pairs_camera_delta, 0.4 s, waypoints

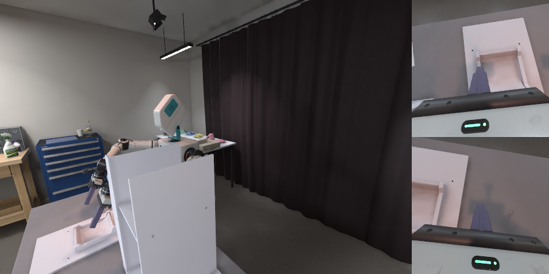R -759 416 1093, -36 93 -10, -61 -15 78, 0. L -561 439 854, -37 92 -9, -62 -17 76, 0. Base. Camera 703, -3 -98 -22

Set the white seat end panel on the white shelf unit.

R: position x=+8 y=+37 z=-46 rotation rx=-0.4 ry=-1.5 rz=+0.0 | L: position x=+25 y=+62 z=-67 rotation rx=-1.0 ry=+1.1 rz=-0.5 | base forward=+0 left=+0 turn_left=+0.0
